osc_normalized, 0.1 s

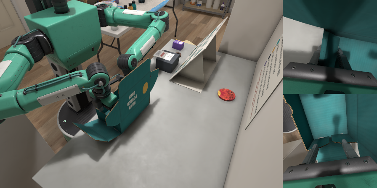R 562 -239 92, 1 1 -100, 100 0 1, 68. L 585 -42 28, 30 0 -96, 1 -100 0, 44. Base. Camera 965 -535 689, -42 56 -71, 81 59 -1

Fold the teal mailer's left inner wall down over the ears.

[0.000, 0.000, 0.000, 0.000, 0.000, 0.000, -0.23, 0.002, 0.025, -0.001, 0.000, 0.000, 0.000, 0.38, 0.000, 0.000, 0.000]
